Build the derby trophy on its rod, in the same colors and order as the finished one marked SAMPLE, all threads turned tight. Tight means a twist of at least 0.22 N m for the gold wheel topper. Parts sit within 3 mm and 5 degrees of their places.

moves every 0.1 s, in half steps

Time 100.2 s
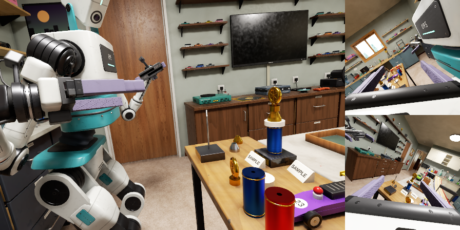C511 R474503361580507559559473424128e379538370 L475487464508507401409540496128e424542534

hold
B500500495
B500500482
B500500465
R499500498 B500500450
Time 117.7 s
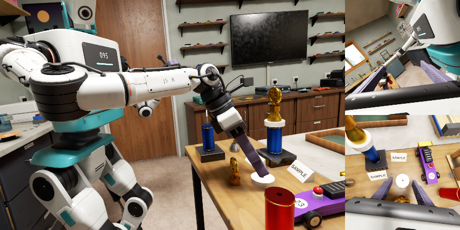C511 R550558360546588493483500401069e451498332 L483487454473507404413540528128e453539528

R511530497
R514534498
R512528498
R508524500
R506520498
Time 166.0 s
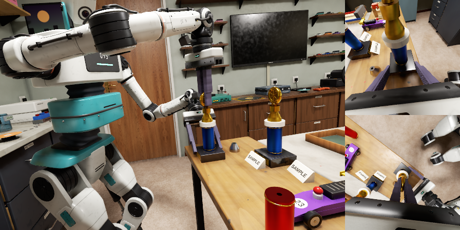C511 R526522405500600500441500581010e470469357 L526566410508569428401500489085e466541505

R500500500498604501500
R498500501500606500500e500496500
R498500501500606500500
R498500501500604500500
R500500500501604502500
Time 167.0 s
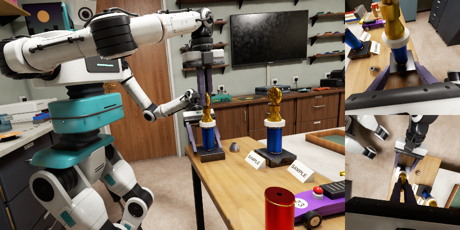C511 R526522405500600500599500515010e471471357 L526566410508569428401500489085e466541505

R498500501500532500540e499496498
R498500501500512500540
R500500500500502500537
hold
hold
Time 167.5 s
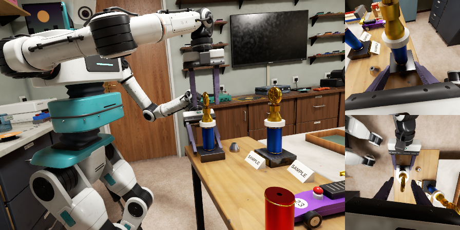C511 R526522405500600500600500500064e471470357 L526566410508569428401500489085e466541505

hold
hold
R500500500500458500500
R500500500500414500500
R500500500500398500500
R500500500500396500500e503492503
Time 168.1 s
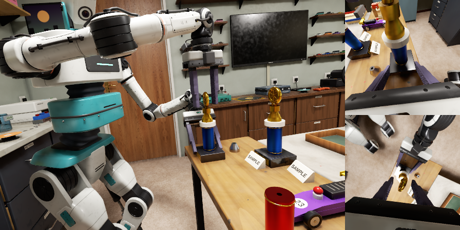C511 R526522405500600500587500549064e471471357 L526566410508569428401500489085e466541505

R500500500500396500500
R502500499500396500500
R500500500500396500500
R500500500498398501500
R500500500498398501500e498492499
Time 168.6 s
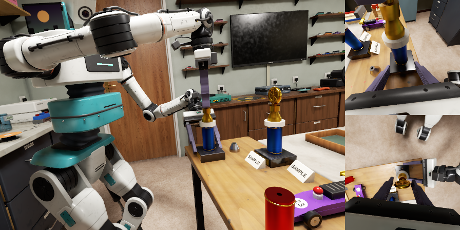C511 R526522406500600500517500599064e471470357 L526566410508569428401500489085e466541505

R500500500500396500500
R500498500500396500500
R500500500500396500500
R500500500500396500500
R500500500500398500500e499494498
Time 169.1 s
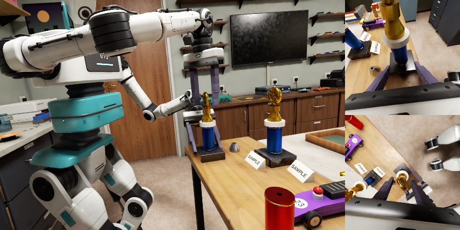C511 R526522406500600500421500562064e470469357 L526566410508569428401500489085e466540505

R502500499500398500500
R502500499500402500460
R500500500500434500460
R500500500500468500460
R500500500500490500460
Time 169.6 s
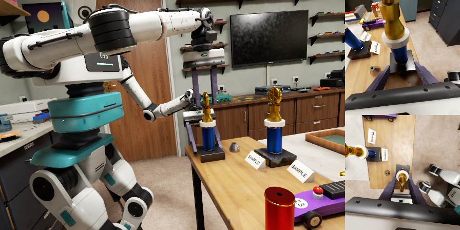C511 R526522405500600500400500496034e470469357 L526566410508569428401500489085e466540505

R500500500500506500466
R500500500500542500500
R500500500500578500500e500494500
R500502500500596500500
R500502500500600500500
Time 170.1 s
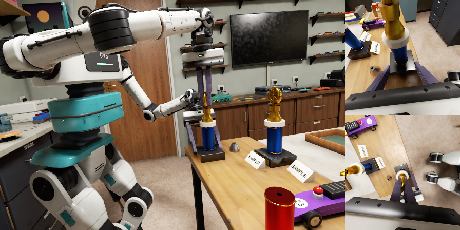C511 R526522405500600500410500543010e470468357 L526566410508569428401500489085e466540505

R500502500500600500500
R500502500500600500500
R500502500500600500500e500498500
R500502500498600501500
R500502500498600501500
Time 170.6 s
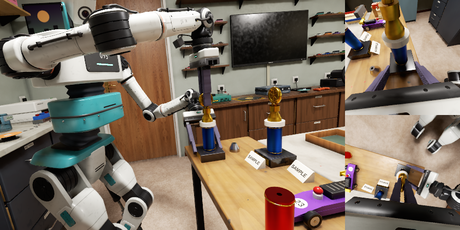C511 R526522405500600500482500598010e470469357 L526566410508569428401500489085e466541505

R500502500500600500500
R500502500500600500500
R500502500500600500500e500500500
R500502500500600500500
R500500500500596500500
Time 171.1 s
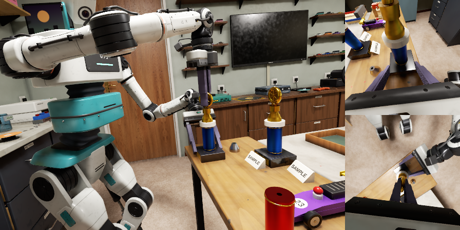C511 R526522406500600500569500572010e471470357 L526566410508569428401500489085e466541505

R500502500500584500500
R500502500500570500500
R500502500500556500500e500498500
R500502500500548500500
R500502500501542502500
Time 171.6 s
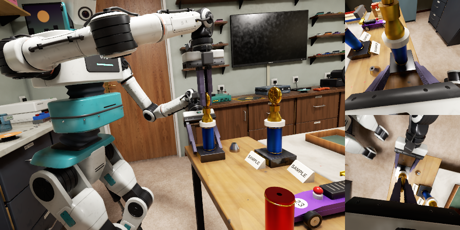C511 R526522406500600500598500519010e471470357 L526566410507569428401500490085e466541505

R500500500501534502500
R500500500500522500500
hold
hold
R500500500500504500540 L500500500502496499519
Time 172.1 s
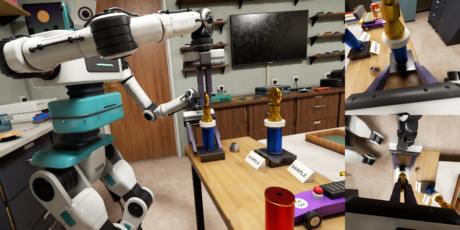C511 R526522406500600500600500504010e471471357 L526566410507569428400500490085e466541505

R500500500500504500540
R500500500500504500540 L500500500500498500500
R500500500501502502540
R500500500500500500535
R500500500500500500500 L502500499
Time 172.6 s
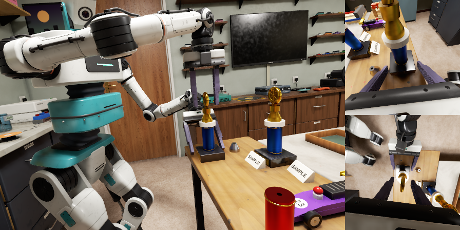C511 R526522406499600500600501503060e471471358 L526566410507569428401500490104e466541505

R500496500 L501498502
R500476500 L499484511
R500450500e499466504 L499468523
R491422498e494436500 L494454543
R478410496e484416490 L493448561
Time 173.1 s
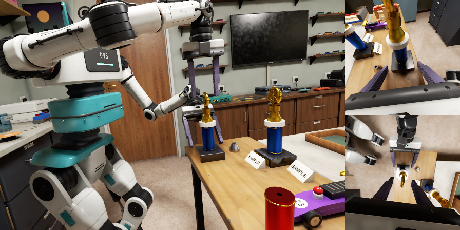C511 R525512405499600500600501503064e470463358 L525559415508569428401500489104e467540509

R451430490e475426466 L492452563
R428462484e466448443 L492458557
R435486484e468464449 L494470542
R455494490e477480465 L495480526
R476498497 L498490513
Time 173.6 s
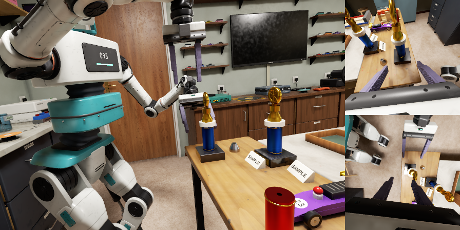C511 R511501403500600500600500503064e463449347 L523549428508569428401500489104e466537518

L501498504
R500500500
hold
hold
hold
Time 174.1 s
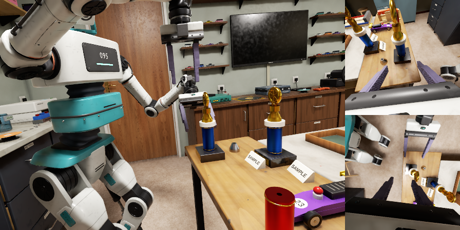C511 R510501403499600500600501503064e462449347 L524549429508569428401500489104e466537519

hold
hold
hold
hold
hold
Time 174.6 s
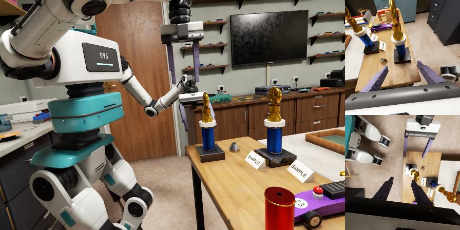C511 R510501403499600500600501503064e462449347 L524549429508569428401500489104e466537519

done
